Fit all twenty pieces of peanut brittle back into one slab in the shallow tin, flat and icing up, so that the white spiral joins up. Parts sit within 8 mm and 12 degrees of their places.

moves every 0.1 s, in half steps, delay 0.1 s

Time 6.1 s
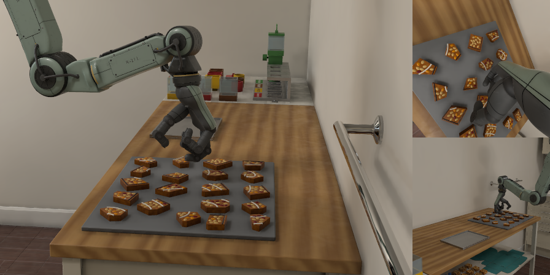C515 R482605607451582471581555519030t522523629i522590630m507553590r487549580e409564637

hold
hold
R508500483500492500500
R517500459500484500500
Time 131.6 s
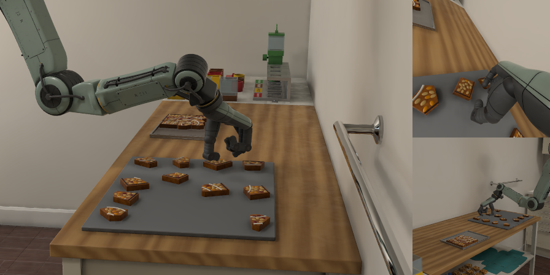C515 R515615625500600501584500554024t523526629i523587631m508552590r487549580e414574632

R523500372498526500500
R523500372498526498500
R522500372498528498500
R522498372496528501500
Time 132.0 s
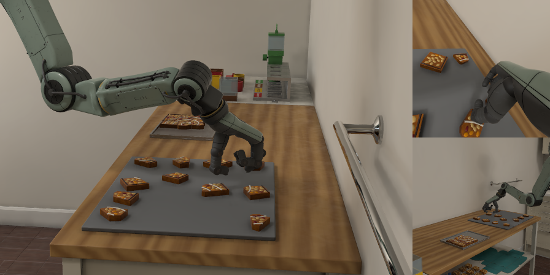C515 R519615600500600501592500539024t523526629i523587631m508552590r487549580e419570624

R523498370496526501500
R525500370498526498500
R524500374498526498500
R518500393498522498500
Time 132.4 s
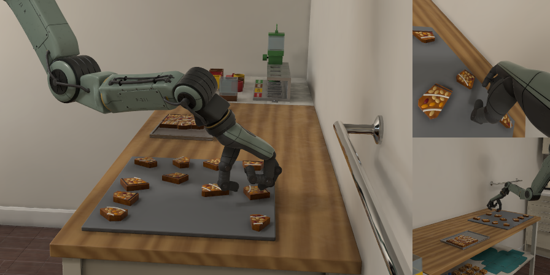C515 R525616568500600501599500517024t523526629i523587631m508552590r487549580e428558607

R515500415498518500500
R513504442498512500500
R509504462498508498500
R504504485
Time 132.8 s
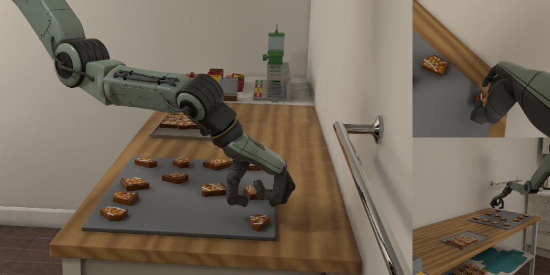C515 R528616552499600501600501506024t523526629i523587631m508552590r487549580e433550600

hold
hold
hold
hold
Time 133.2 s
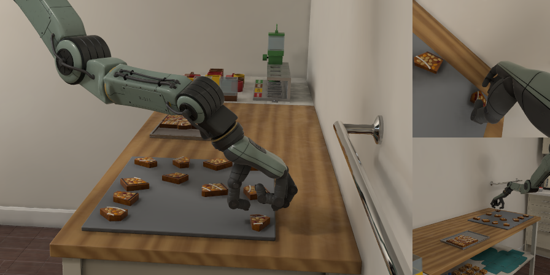C515 R528616550500600501600500504024t523526629i523587631m508552590r487549580e433549599

R502510500
R502518500
R502520502
R500516502
